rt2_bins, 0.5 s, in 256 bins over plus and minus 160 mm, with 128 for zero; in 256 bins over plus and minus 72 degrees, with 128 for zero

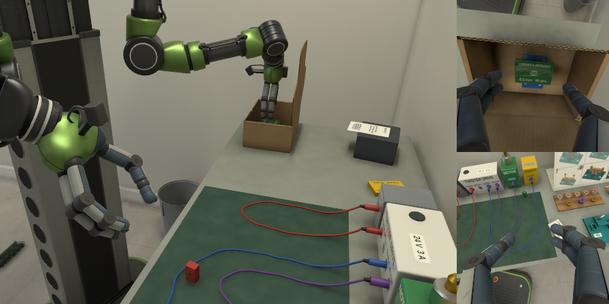R 463 -237 212, 68 18 -71, 26 -97 1, 56, tips 0 -37 145, 12 36 147, -12 36 147. L 257 490 99, 0 1 -100, -35 94 1, 98, tips 0 58 145, 12 -57 147, -12 -57 147. Base. Camera 800 -490 504, -52 72 -45, 81 59 2

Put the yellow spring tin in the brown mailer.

0 128 128 128 128 128 128 140 128 128 128 128 128 128 128 128 128 163 34 134 127 135 100 57 128 128 128 128 128 128 128 128 128 128 128 128
